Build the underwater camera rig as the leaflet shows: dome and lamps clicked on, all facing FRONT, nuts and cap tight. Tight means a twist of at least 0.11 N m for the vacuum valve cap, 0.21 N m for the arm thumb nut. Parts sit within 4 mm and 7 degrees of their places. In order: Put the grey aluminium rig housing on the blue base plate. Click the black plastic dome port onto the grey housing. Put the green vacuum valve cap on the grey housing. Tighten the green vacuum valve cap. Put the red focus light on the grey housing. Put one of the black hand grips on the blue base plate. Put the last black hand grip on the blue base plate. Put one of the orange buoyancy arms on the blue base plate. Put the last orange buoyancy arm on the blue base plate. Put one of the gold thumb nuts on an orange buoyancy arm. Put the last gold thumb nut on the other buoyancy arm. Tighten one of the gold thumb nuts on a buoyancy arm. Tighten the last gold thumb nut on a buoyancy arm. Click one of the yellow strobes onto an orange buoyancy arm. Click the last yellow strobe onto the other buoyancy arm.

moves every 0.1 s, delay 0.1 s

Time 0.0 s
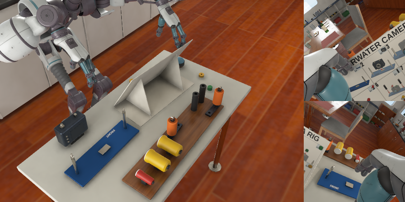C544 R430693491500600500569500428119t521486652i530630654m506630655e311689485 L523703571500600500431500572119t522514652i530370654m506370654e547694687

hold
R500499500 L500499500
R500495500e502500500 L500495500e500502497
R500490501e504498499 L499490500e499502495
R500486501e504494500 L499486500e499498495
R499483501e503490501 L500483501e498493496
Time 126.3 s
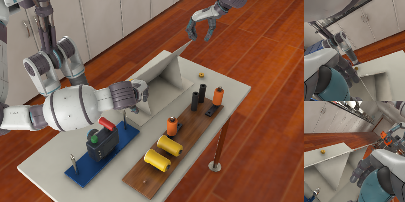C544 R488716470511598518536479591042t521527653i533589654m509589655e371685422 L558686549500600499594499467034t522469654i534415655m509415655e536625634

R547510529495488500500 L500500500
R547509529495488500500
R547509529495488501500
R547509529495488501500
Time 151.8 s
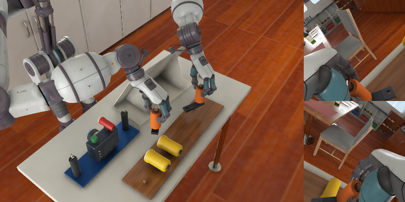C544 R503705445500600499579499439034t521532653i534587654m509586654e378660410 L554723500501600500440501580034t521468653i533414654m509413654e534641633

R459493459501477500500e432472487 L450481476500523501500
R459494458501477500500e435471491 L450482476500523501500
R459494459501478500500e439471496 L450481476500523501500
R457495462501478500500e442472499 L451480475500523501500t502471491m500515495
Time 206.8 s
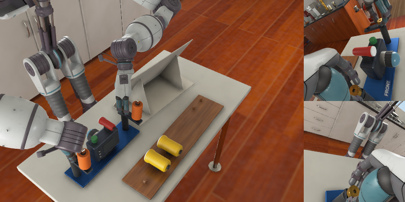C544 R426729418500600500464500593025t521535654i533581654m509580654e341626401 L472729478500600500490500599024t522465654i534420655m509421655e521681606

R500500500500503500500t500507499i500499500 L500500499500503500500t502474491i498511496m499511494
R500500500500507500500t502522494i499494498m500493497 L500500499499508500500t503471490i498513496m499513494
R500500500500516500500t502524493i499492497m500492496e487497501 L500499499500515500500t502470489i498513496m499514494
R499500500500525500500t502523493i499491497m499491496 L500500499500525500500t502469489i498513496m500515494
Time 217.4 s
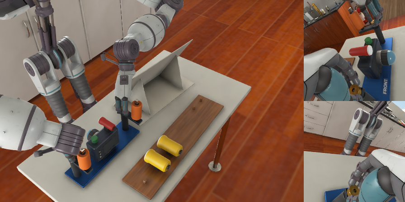C544 R426729417500600500476500597017t522538653i534577653m508576652e339625401 L472729478500600500502500600018t522461652i533423653m509422653e524677606

R499499502500540499500t504532488i497486496m500489496 L500500500500540500500t503467487i498513496m499514494
R499500502500541499500t504529489i498488496m500491496 L500500499500541501500t503469488
R499500501500541499500t503524492i498490497m500493498 L500500499500540501500t502471489i498512496m500513495e513471474
R499500501500541499500t503520494i499493498m500495499 L500500499501540501500t502473490i499511496m500512495
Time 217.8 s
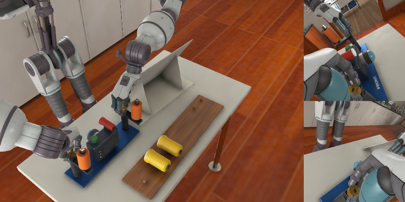C544 R426729417499600499527501596018t521538653i533576654m509576653e326625404 L472729478502600500551499586018t522461652i533423653m508422653e531664602

R499500501500541498500t503517495i499495498m500496499e462494513 L500500499501541501500t501474491i499510497m501511496
R500500501500540498500t503514496i499496499m500497499 L499500499501541501500t501476492m500510496
R500500501500537499500t503513497m500498499 L499500499501537501500i499509497
R499501501500534499500t503514496m500497499 L498500499501534500500t501477492
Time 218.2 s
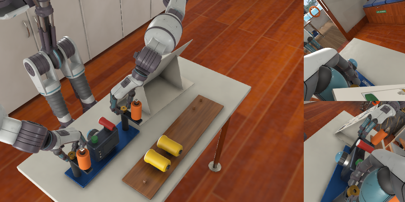C544 R426729417499600499574501567019t521538653i534577654m509577653e311623408 L472729478501600499589500545018t522461652i533423653m509422653e532658591

R500500501500531499500t503517495i499493498m500496498 L499500499501531500500t501478493i499508498m500509497
R500500501500529499500 L498500500501529500500i498507498e495496468
R500500501500524499500t504518495m500495499 L498500500501525500500
R500500501499515499500t504519495i498493498m500495499 L498500500501515500500
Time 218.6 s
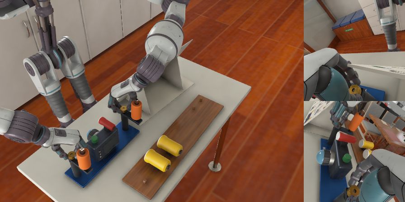C544 R426729417499600500596501528018t521538653i534577654m509577653e303622412 L472729478500600499600500503018t522462653i534424653m508422654e530658579

Rt504520494i498492497m500494498 L498500500501506500500t500479493i499507498m500508497
Rt504519494
Rt504518495i498493498
Rt504517495m500495498 Lt500480494i499506498
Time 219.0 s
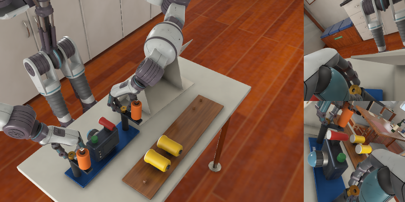C544 R426729417500600500599500515018t521538653i534577654m509577653e301622413 L472729478500600500600500490019t522462653i533423654m508422654e529657574

R501500501500499499500t502508498i499497499m500498499 Lt500491497i500503499m500504498
R501500501500498499500t499500500i500499500m500500501 L498500500500499500500t500501500i499500500m500501500
R500500501500498500500i501500500m500501500 L499500500500498500500i500499500m500499500
R500500500500497500500t500500499i500501500m500501500 L499500500500497500500
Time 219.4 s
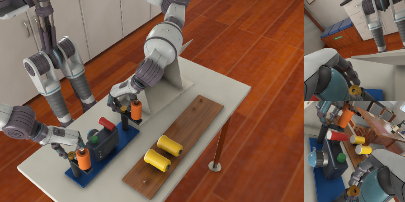C544 R426729417501600500599499517020t521537653i533578654m508577653e301622413 L472729478500600500600500491020t522463653i533423654m508422654e529657574

R500501500500492500500t500500499i500501500m500502500 L500500500500492500500t500499500i500498500m500498500
R500501500500483501500t500499500i500502500m500502500 L500500500500483500500t500500499i500498500m500498500
R500500500500475501500t500498500i500503500m500504500 L500501500500475500500t500501500i500497500m500497500e506501525
R501500501501470500500t500498500i500503499 L500501501500471500500
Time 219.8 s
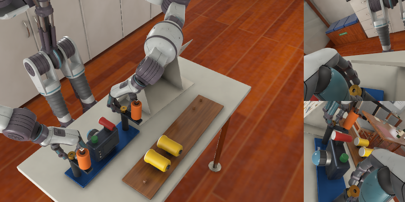C544 R426729417500600499596500528023t521535653i534579654m508579653e302622413 L472729477501600500600499503024t522465653i533421654m508420654e530658578

R501500501501468500500i500501500 L500500501499469500500m500499500
R501499500500466500500i500499500m501500500 L500499501499465500500i500501500
R501499500500462501500m500499500 L500499501499461500500t501500499e504497534
R500501500500460501500i500499500 L499500501499459501500e499509535
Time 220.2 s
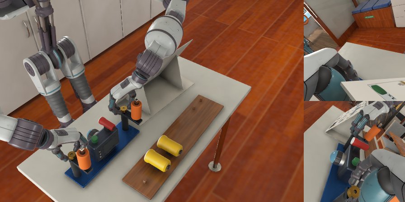C544 R426729418501600499575500566028t521533653i534581654m509582653e310623409 L472729477501600501589498545027t522466653i533419654m508418654e532658589

R501500499500460501500i500501500m500500501 L500500500498460501500t500501500i500499500m500499500e494521534
R500501500500460502500 L499501501498461500500i500498501
R501499499500460502500 L500499500498461499500
R501500499500460502500e542502491 L500498499499460499500i500498501m501499501
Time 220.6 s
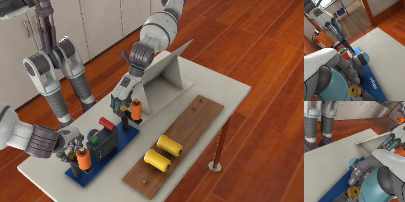C544 R426729418502600500528500596028t521533653i534581654m509581654e323626404 L472730478500600502552499585028t522467653i533419654m508418654e531664601

R500501500500461502500 L500500500499460500500
R501500500499466502500 L500499500498465499500
R500501500499473502500i500501500m500501499 L500501501499472499500
R500501499499484501500m500501500 L500500500499483499500
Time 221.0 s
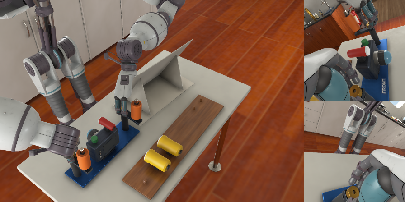C544 R426729418501600501476500597028t521533653i534581654m509582654e338627401 L472729478499600501502499600030t522467653i533418655m509417655e525674606

R500500499
R499500499499499501500
hold
hold
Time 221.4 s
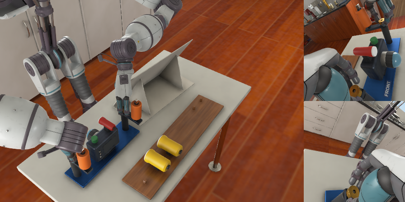C544 R426729418501600500463500593029t521533653i534582654m509583654e341627401 L472729478500600500487500599030t522467653i533418655m509417655e522679606

hold
R500501500500501500500m500499500 L500500500501501500500t499499501i500502500m500502500
R500501500500502500500t500504500i500497500m500496500 L500500500501502500500t499496501i500506500m500506500
R500501500500502500500m500496500 L500500500500503500500t500495500
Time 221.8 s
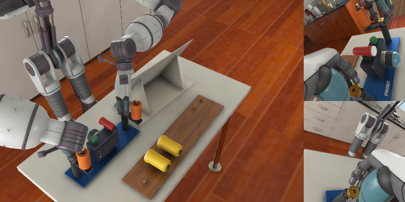C544 R426729418501600500463500593029t521533653i534582654m509582654e341627401 L472729478500600500488500599029t521467653i533418655m509418655e522679606

R500500500500502500500t500499500m500496500 L500501500500503500500t500498499i500501499m500501499
R500500500500503500500i500497500 Lt501492498i500503499m500503499
R500500500500504500500t501507499i499499500m500498499 L500500500500504500500t501486496i499506498m499506497
R500500500500511500500t503523494i498492498m499491496e492497500 L500500500500511500500t502478493i499511497m499510496
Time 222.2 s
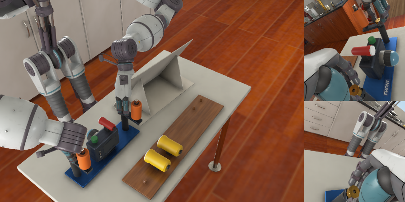C544 R426729418500600500467500594025t521533653i534579654m509578654e341628401 L472729478500600501491500600022t521464653i534421654m509421654e523678605

R500500500500520500500t503529492i498490497m499488495 L500500500500520500500t503470489i498515495m499513494
R499500500500531500500t503528491i499489496 L500500500500531500500t502472491i498513496
R499500501500538500500t504529490i498488496m500489496 L500499500500538500500t502473491
R499500501501540499500t504530489i498487495m500488495e461496509 L500500500500540501500t501474491m500511496
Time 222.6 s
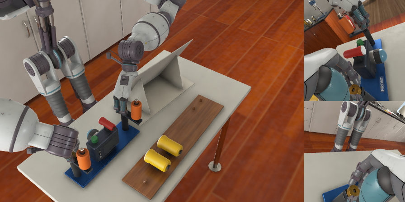C544 R426729417500600499498501600018t520538653i534577654m508575653e335627402 L472729478501600500524499597018t522461653i534423654m508423653e527672605

R499500501501539499500t505531489i498486496m500487495 L500500499501539501500t501477492i498511496m500510496e515464478
R499500501500539499500t505527491i498487497m500488496 L500500499501539501500t500480494i499509497m500508497
R499500501500540499500t505525492i498489497m499490496 L500500499501539501500t500482494i499508497
R499500501500540498500t505522493i498492497m499492497 L499500499500540501500t500483495i499508498m500507498
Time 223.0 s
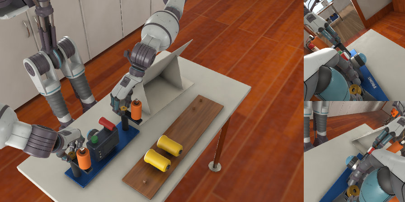C544 R426729417499600499550501586018t519538653i534577654m509575654e320625405 L472729478501600500571499571018t522461653i534423654m509423654e532659598

R499500501500538498500t504517495i498494498m500494498 L499500499501539501500t500484496i498507498e498497467
R499500501500536499500t504514496i499495498m500495498 L499500499501536501500
R500500501500534499500t504513497 L499500500501534500500t500484496m500506498
R500501501500531499500t504512497m500495498 L499500500501531500500t499486496i499506498m500505498
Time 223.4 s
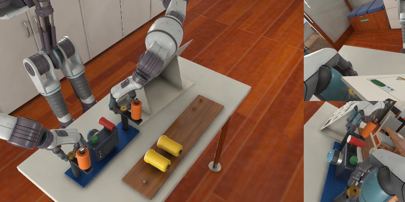C544 R426729417499600500587501550019t520538653i534578654m509576654e307624410 L472729478500600499596500526019t522462653i533423654m509423654e532657586

R500500501499528499500t504514496 L499500500501529500500t499487496i499505498e495496468
R500500501499522499500t504515496i498493498m500494498 L499500500501522500500t499488496m500504498
R500500501500512499500t504517495 L499500500501512500500t499489497i499504499
Rt503518495i498492498m500493498 Lt499486496i499506499m500505498
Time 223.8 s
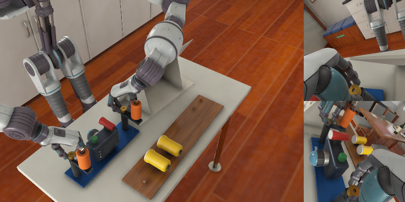C544 R426729417499600500598501519019t521537653i534577654m509576654e301623413 L472729478500600499600500493019t522462653i533423654m509423654e530657576

Lt500481494i499508497m500507497
Li499509497
Rt503514496i499493498m500495498 Lt500485496i499506498m500506498
R500500501500499500500t501505499i500498499m500498499 Lt500495499i499502500m500502499
R500500501500498500500t500499500i500501500m500501500 L498500500501499500500t500501500i500499500m500499500
R500500501500497500500 L498500500501498500500i500499500
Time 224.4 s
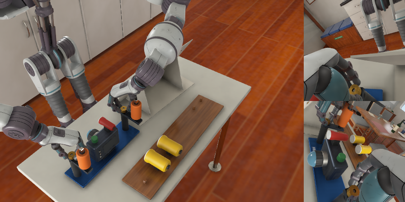C544 R426729417500600500599500516019t520537653i534578654m509576654e300623414 L472729478500600500600500490019t522462653i534423654m509423654e530656574

R500500501500496500500i500501500m500501500 L499500500500496500500t500501500i500499500m500499500
R500501501500490500500t500499500i500501500m500501500e508497496 L500500500500489500500i500498500m500498500
R500501501500481500500t500498500i500503500m500503500 L500500500500481500500t500502500i500497500m500497500
R500500501500473500500t500497500i500504500m500504500 L500500501500473500500i500496500m500497500
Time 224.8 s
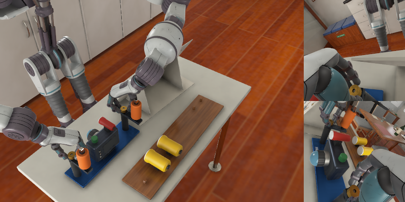C544 R426729417500600500597500523022t520535653i534579654m508577654e301622413 L472729477500600501600500498024t522465653i534421654m509421654e530657576

R500500501500469501500t500497500i500502500m500504500 L500501501499469500500t500502499i500498500e506500532
R501500501500466501500t500499500 L500500501499466500500
R501499499500464500500t501500500m500502500 L500499501499464500500
R501500499501461501500 L500500501499462500500t500499500i500499500
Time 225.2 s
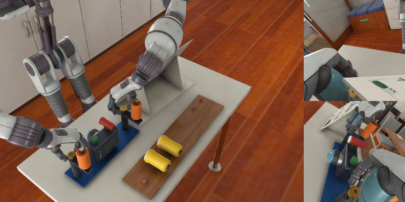C544 R426729418501600499580500560029t520532653i534582654m508582654e308623410 L472729478501600501593499538029t521468653i534418654m509418654e532657587

R501500499501460501500i500501500 L500500500499461500500m500499500e498514535
R501501500500461501500 L500500500498460500500t500499501
R500501500500461501500e539504489 L500500501498460500500t500500501e491526528
R501499500499461502500 L500498500498460500500
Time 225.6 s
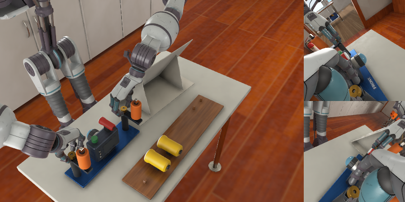C544 R426729418502600500537499593029t521533653i534583654m508583654e321626405 L472730478500600502560498580029t521467653i534418654m509418654e532661599

R501499499499460502500 L499500501499460500500
R500501499499462502500e539502493 L500500500499462499500
R500501499499467502500 L500499499499467499500
R500500499499476501500 L500499499499475499500
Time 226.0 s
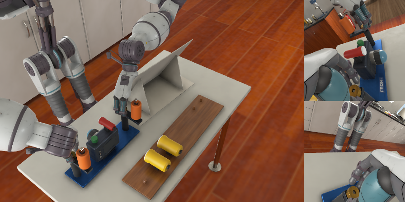C544 R426729418502600500484500599030t521532653i534583654m508583654e336627402 L472729478499600501510499600030t521467653i534417654m509417654e527672605

R500501499499487502500
R500501499 L500501500500496498500
L501500500
hold
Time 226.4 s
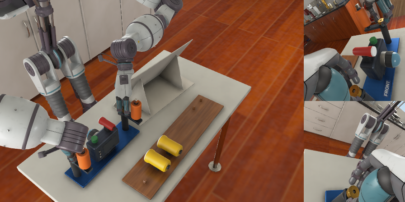C544 R426729418500600500462500593030t521532653i534583654m508583654e342627401 L472729478500600500488500599030t521467653i534417654m509417654e523678605

R500500500500500500500 L500500500500500500500
L500500500
Rt500503500i500499500m501498500 Lt500496500i500502501m500502501
R499501500500501500500t500505500i500496500m501496500 L500501500500501500500t500494500i500504501m500504501
R499501500500502500500 L500501500500502500500i500505500
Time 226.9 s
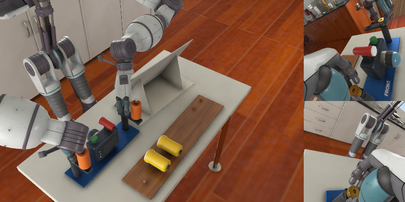C544 R426729418500600500462500593029t521533653i534583654m509582654e342627401 L472729478500600500487500599029t521467653i534418654m509418654e523678605

R500501500500503500500t500499500i500496500m500496500 L500500500500503500500t500497499i500502499m500501499
R500500500500503500500t501502499i499501500m499500500 Lt501490497i499504498m500503498
R500500500500503500500t502516496i499495499m499495498 L500500499500502500500t501484495i499506498m500505497
R500500500500506500500t503528491i498490496m499490495 L500500499500506500500t502478493i498510497m500509496
